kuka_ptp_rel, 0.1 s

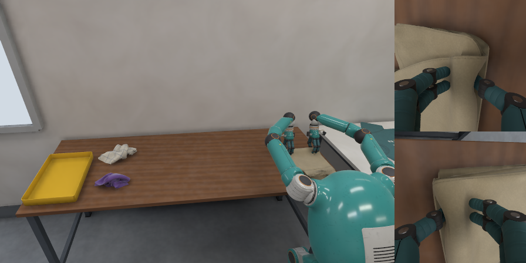R joints 126 47 -78 64 113 -108 -130, 565 -122 863, -34 1 -94, -94 3 34, 26, tips 0 -22 145, 12 21 146, -12 21 146. L joints 130 37 -82 55 -65 107 48, 567 58 866, -33 1 -94, 94 -3 -33, 28, tips 0 23 145, 12 -22 146, -12 -22 146. Torso joints 300. Base. Camera -737 849 1877, 85 -11 -52, -13 -99 0

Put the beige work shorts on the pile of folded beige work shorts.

R: PTP_REL {A1 0.27, A2 -0.80, A3 0.00, A4 -1.84, A5 -1.10, A6 0.18, A7 -1.15}
R: GRIP(24.4)
R: SET_thumb({thumb_x 0.0, thumb_y -1.0, thumb_z -0.1})
L: PTP_REL {A1 0.28, A2 -0.72, A3 -0.15, A4 -2.02, A5 -0.79, A6 -0.25, A7 -1.39}
L: GRIP(26.9)
